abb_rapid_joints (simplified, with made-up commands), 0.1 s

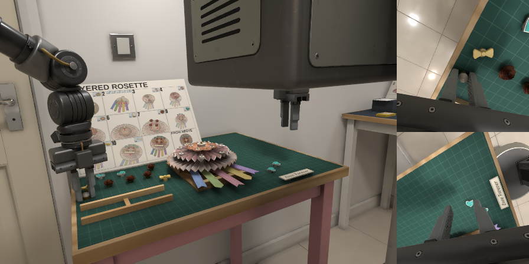R joints 100 37 -116 135 -70 -8 108, 379 -246 122, 0 0 -100, -97 23 0, 38. L joints 89 43 -123 108 -58 -11 -11, 450 323 14, 0 0 -100, 28 -96 0, 19. Torso joints 763. Base. Camera -167 301 279, 89 -41 -22, -43 -90 -5
T_ROB_R: MoveAbsJ [99.8,36.9,-115.6,134.8,-70.4,-8.2,108.0], v10, fine, tool0;
T_ROB_R: g_MoveTo 37.7;
T_ROB_L: MoveAbsJ [88.9,43.2,-122.7,108.2,-58.1,-10.9,-11.4], v10, fine, tool0;
T_ROB_L: g_MoveTo 18.5;
Set_torso [762.7];
Set_base [0.0,0.0,0.0];

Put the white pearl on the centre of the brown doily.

T_ROB_L: g_MoveTo 7.9;
Set_base [0.1,0.0,0.0];
